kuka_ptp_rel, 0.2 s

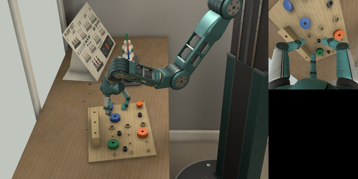R joints 6 33 90 -42 -109 -120, 535 -117 121, -1 -1 -100, -8 100 -1, 55, tips 0 -36 152, 31 18 152, -31 18 153. Torso joints 733. Base. Camera 1084 1072 1094, -40 -73 -56, -86 51 -5

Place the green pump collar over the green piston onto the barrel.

PTP_REL {A1 -4.67, A2 2.82, A3 -8.24, A4 0.37, A5 1.74, A6 6.57}
GRIP(55.4)
